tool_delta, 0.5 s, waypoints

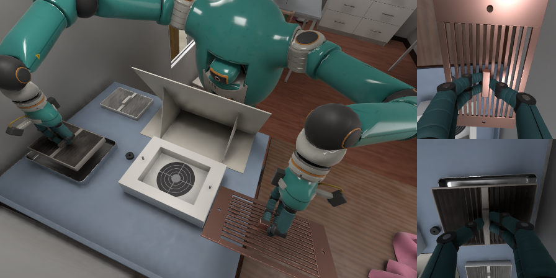R -396 513 361, 1 100 2, -93 0 36, 6, tips 0 -12 145, 12 11 146, -12 11 146. L 176 416 103, -13 92 -38, -35 -40 -85, 8, tips 0 12 145, 12 -13 146, -12 -13 146. Base. Camera 606, 8 79 61, 100 -10 0

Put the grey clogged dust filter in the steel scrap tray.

R500501515500500500494t500521490i500485493m500483492 L500500499500500500492t500478489i500520490m500520490 B500500500
